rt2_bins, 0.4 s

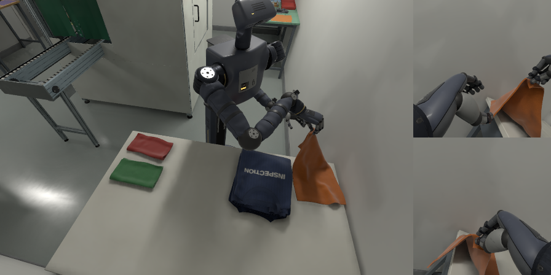R 463 168 1036, 31 18 -93, 81 46 36, 1, tips 17 37 125, 21 54 127, 3 52 126, -13 47 122, -28 49 109. L 341 261 911, 87 -47 -17, -50 -81 -31, 60, tips 15 -9 125, 21 -84 125, 4 -84 125, -13 -84 122, -28 -87 109. Base. Camera 712 -673 1767, -54 38 -75, 58 81 -1

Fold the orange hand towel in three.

0 125 131 132 129 125 132 255 128 128 128 128 128 128 128 128 128 128 128 128 128 128 128 128 128 128 128 128 128 96 128 128 128 128 128 128 128 128 128 128 128 128 128 128 128 128 128 128
